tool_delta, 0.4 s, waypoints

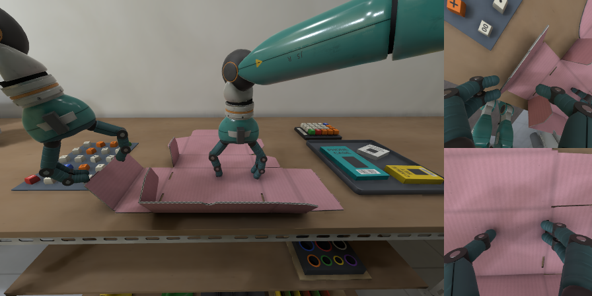R 39 254 352, 1 100 1, 100 -1 2, 76, tips 0 -46 145, 12 45 146, -12 48 146. L -241 197 284, 22 96 15, 79 -27 55, 54, tips 0 36 134, 12 -36 135, -12 -34 133. Base. Head 0 28. Camera 272, 0 47 88, 100 0 0

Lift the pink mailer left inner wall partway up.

R499502517498499500501t500499501i500501501m500498501 L500503504499500499495t500499499i500503497m500506499 B500500500
